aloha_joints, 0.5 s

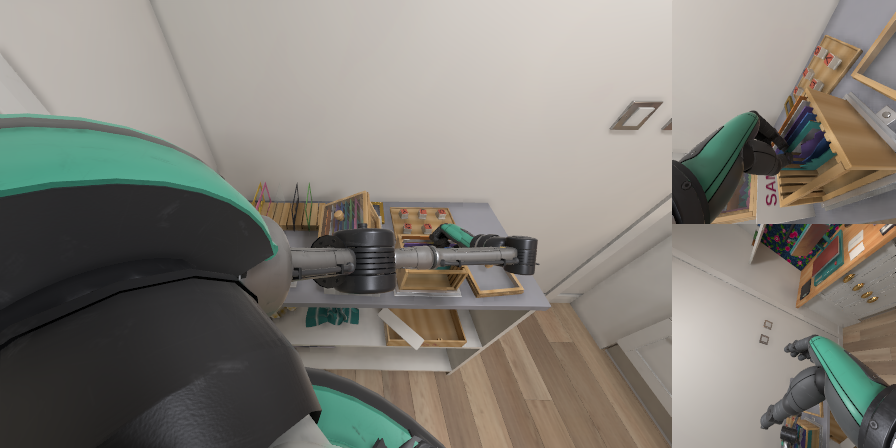R joints -2 39 48 122 -93 70 -97, 417 -383 556, 52 86 3, 82 -48 -32, 96, tips 15 -12 123, 21 106 124, 4 106 125, -13 107 122, -28 104 102. L joints 50 -3 -54 42 -12 -102 73, 538 162 124, -28 45 -85, -68 -71 -15, 0, tips 15 -41 124, 16 -54 126, 7 -44 66, -10 -42 59, -21 -39 54. Torso joints 449. Base. Head 45 46. Camera 57 57 669, 49 49 -72, 71 -71 0
[0.866, -0.048, -0.950, 0.739, -0.212, -1.786, 1.270, 0.00, 0.015, -0.041, 0.124, 0.016, -0.054, 0.126, 0.007, -0.044, 0.066, -0.010, -0.042, 0.059, -0.021, -0.039, 0.054, -0.036, 0.689, 0.838, 2.134, -1.620, 1.213, -1.700, 1.00, 0.015, -0.012, 0.123, 0.021, 0.106, 0.124, 0.004, 0.106, 0.125, -0.013, 0.107, 0.122, -0.028, 0.104, 0.102, 0.449, 0.000, 0.000, 0.000, 0.786, 0.809]

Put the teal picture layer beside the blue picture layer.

[0.882, -0.028, -1.023, 0.760, -0.134, -1.804, 1.299, 0.00, 0.015, -0.039, 0.125, 0.016, -0.057, 0.126, 0.007, -0.044, 0.066, -0.010, -0.041, 0.060, -0.020, -0.039, 0.054, -0.036, 0.690, 0.839, 2.134, -1.619, 1.214, -1.699, 1.00, 0.015, -0.012, 0.123, 0.021, 0.106, 0.124, 0.004, 0.106, 0.125, -0.013, 0.107, 0.122, -0.028, 0.104, 0.102, 0.449, 0.000, 0.000, 0.000, 0.785, 0.808]
